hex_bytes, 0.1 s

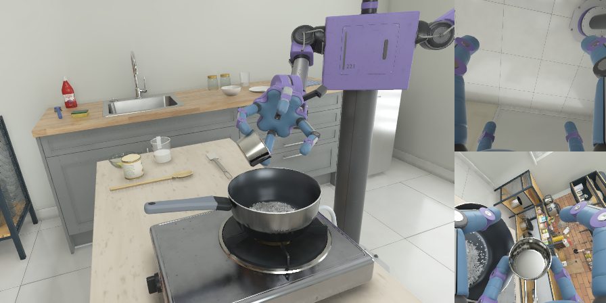R 82 232 635, -27 18 -95, -93 -32 21, 109, tips 0 -73 179, 73 0 179, 3 56 181, -56 -4 181. L 1126 51 860, 0 100 0, -97 0 26, 195, tips 0 110 179, 110 0 179, 0 -110 179, -110 0 179. Camera 531, -2 38 93, 100 6 0

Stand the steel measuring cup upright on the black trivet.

7FB82B74F8067F68D28458008008008008008008008008008008008007FE7FF8008008007FF000800800800800800800800800800800800800
